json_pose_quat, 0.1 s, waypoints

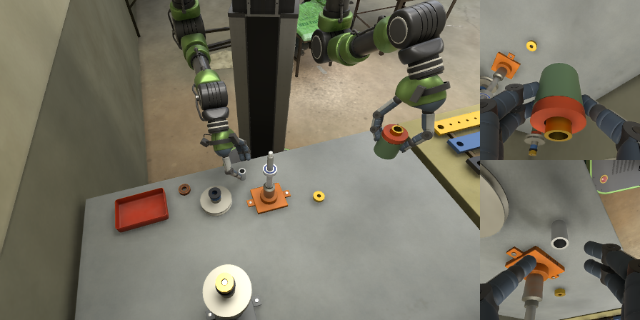R 426 -13 68, 5 41 -91, -99 12 0, 55, tips 0 -36 145, 12 36 146, -12 35 146. L 473 351 281, 32 -21 -93, 56 83 0, 40, tips 0 29 145, 12 -29 146, -12 -28 146. Base. Camera 951 104 776, -61 -14 -78, -15 99 -6
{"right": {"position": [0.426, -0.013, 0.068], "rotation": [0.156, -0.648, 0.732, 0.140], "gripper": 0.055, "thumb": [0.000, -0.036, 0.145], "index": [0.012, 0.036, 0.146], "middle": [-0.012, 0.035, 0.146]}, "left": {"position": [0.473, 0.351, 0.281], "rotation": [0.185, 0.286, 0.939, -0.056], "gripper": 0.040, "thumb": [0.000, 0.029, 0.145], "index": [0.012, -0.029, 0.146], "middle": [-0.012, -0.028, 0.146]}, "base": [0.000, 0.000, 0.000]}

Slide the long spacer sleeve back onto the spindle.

{"right": {"position": [0.426, -0.014, 0.061], "rotation": [0.155, -0.649, 0.732, 0.140], "gripper": 0.050, "thumb": [0.000, -0.032, 0.145], "index": [0.012, 0.031, 0.146], "middle": [-0.012, 0.031, 0.146]}, "left": {"position": [0.473, 0.351, 0.283], "gripper": 0.025, "thumb": [0.000, -0.005, 0.131], "index": [0.012, 0.002, 0.133], "middle": [-0.012, 0.000, 0.136]}}
